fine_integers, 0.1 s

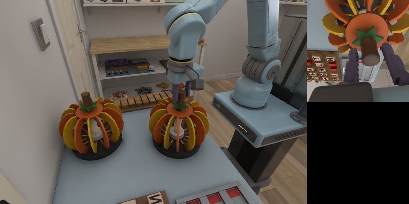R 515 133 1046, 1 0 -100, -96 -27 -1, 37. Camera 705 519 1311, -24 -79 -56, -96 28 1
51522,13285,104598,-24993,18950,-126,3702

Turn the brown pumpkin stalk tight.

51091,14098,104598,-28711,12584,-104,3701
